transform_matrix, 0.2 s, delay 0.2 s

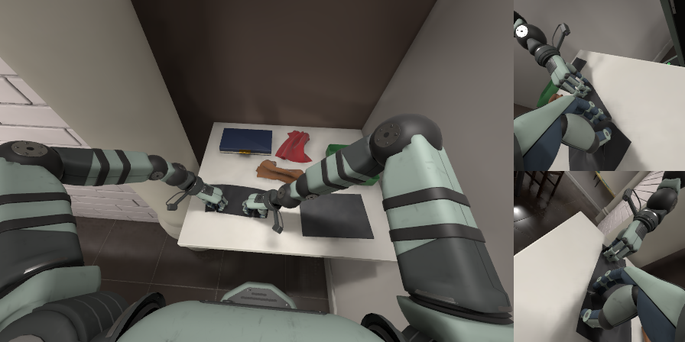R 409 35 13, -1 1 -100, 30 96 1, 36, tips 13 15 104, 20 64 105, 5 64 105, -9 34 56. L 423 181 12, 0 0 -100, 3 100 0, 10, tips 13 -32 101, 19 -54 104, 5 -54 103, -8 -34 51. Base. Head 5 54. Camera 128 7 671, 58 5 -81, 8 -100 0
right matrix: -0.955 0.295 -0.006 0.409 0.295 0.955 0.014 0.035 0.010 0.011 -1.000 0.013; gripper: 0.036; thumb: 0.013 0.015 0.104; index: 0.020 0.064 0.105; middle: 0.005 0.064 0.105; ring: -0.009 0.034 0.056
left matrix: -0.999 0.032 0.002 0.423 0.032 0.999 -0.005 0.181 -0.002 -0.005 -1.000 0.012; gripper: 0.010; thumb: 0.013 -0.032 0.101; index: 0.019 -0.054 0.104; middle: 0.005 -0.054 0.103; ring: -0.008 -0.034 0.051
base: 0.000 0.000 0.000
head: 0.080 0.949

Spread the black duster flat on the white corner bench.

right matrix: -0.973 0.232 0.000 0.409 0.232 0.973 0.015 0.030 0.003 0.014 -1.000 0.011; thumb: 0.012 0.015 0.104; index: 0.020 0.063 0.105
left matrix: -0.999 0.032 0.001 0.423 0.032 0.999 -0.015 0.187 -0.001 -0.015 -1.000 0.011; gripper: 0.016; thumb: 0.013 -0.026 0.104; index: 0.020 -0.055 0.104; ring: -0.008 -0.035 0.051
